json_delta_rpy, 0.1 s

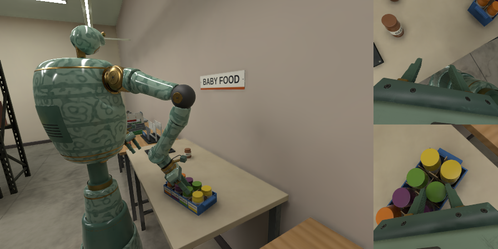R 73 -508 926, 25 -52 -82, -90 -44 0, 46. L 267 -37 991, 12 -56 -82, -98 -21 0, 65. Base. Camera -573 -849 1388, 87 44 -21, 44 -90 -5

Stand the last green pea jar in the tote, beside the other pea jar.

{"right": {"grip": 0.55}}
